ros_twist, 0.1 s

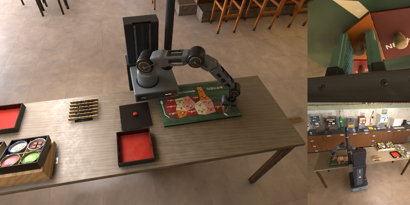R 307 516 23, -1 0 -100, -33 -94 0, 21. Base. Camera 1076 -150 1148, -63 12 -77, 19 98 0

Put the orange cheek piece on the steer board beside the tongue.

twist: {linear: {x: 0.001, y: 0.001, z: 0.008}, angular: {x: 0.00, y: 0.00, z: 0.00}}
gripper: {position: 0.027}
cmd_vel: {linear: {x: 0.000, y: 0.000}, angular: {z: 0.00}}
